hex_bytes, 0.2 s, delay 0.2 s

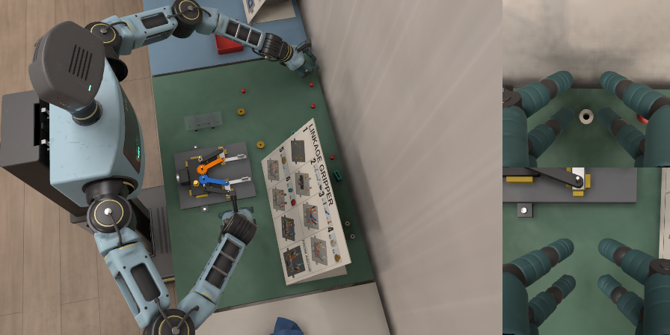R -64 1261 337, -8 91 40, 98 0 19, 20, tips 19 -18 131, 19 18 131, -19 18 131, -19 -18 131. L 197 1334 927, 69 71 13, 18 1 -98, 22, tips 19 19 131, 19 -19 131, -19 -19 131, -19 19 131. Base. Camera 1371, -1 93 37, 100 2 0

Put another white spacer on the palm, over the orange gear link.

800800800800800800D448008008008008008008008008008008008007F27F8811800800800CE3800800800800800800800800800800800800800800800
